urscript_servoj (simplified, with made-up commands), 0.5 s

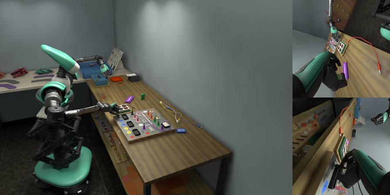R joints 105 79 -102 123 102 -22 -84, 543 -174 855, 76 11 -64, -13 99 0, 0, tips 19 35 106, 19 56 109, 7 45 63, -10 43 56, -22 42 51. L joints 63 103 -29 123 131 -64 -69, 433 293 1001, 41 4 -91, -10 100 0, 13, tips 17 -27 107, 18 -67 108, 6 -44 74, -10 -40 66, -21 -39 60. Torso joints 149. Base. Camera 581 -1670 1667, 11 91 -41, 99 -12 0
right: servoj([1.8389, 1.3752, -1.7880, 2.1430, 1.7740, -0.3772, -1.4663])
right: rq_move(254)
right: set_thumb([0.019, 0.035, 0.106])
right: set_index([0.019, 0.056, 0.109])
right: set_middle([0.007, 0.045, 0.063])
right: set_ring([-0.010, 0.043, 0.056])
right: set_little([-0.022, 0.042, 0.051])
left: servoj([1.1069, 1.8036, -0.5131, 2.1516, 2.2778, -1.1151, -1.2063])
left: rq_move(219)
left: set_thumb([0.017, -0.027, 0.107])
left: set_index([0.018, -0.067, 0.108])
left: set_middle([0.006, -0.044, 0.074])
left: set_ring([-0.010, -0.040, 0.066])
left: set_little([-0.021, -0.039, 0.060])
set_torso([0.149])
set_base([0.000, 0.000, 0.0000])

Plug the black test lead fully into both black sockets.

right: servoj([1.7971, 1.3742, -1.7956, 2.1263, 1.7984, -0.3476, -1.5254])
right: rq_move(255)
right: set_thumb([0.022, 0.052, 0.096])
right: set_index([0.023, 0.039, 0.095])
right: set_little([-0.021, 0.042, 0.051])
left: servoj([1.1040, 1.7979, -0.5077, 2.1504, 2.2725, -1.1178, -1.2008])
left: rq_move(220)
left: set_thumb([0.018, -0.027, 0.107])
left: set_index([0.017, -0.067, 0.108])
set_base([0.000, 0.000, -0.0002])
